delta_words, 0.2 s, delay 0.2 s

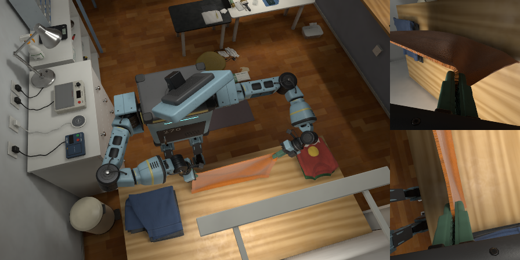R -5 1357 394, 38 92 2, 24 -7 -97, 3. L 433 1363 497, -67 71 -22, 73 68 -3, 3. Base. Camera 2414, 0 90 44, 100 1 0

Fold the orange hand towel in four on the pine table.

R left 4 up 29 away 15 tipaway 2 tipleft 1 close 3 L left 3 up 29 away 15 tipnear 1 cw 3 close 2 B500500500
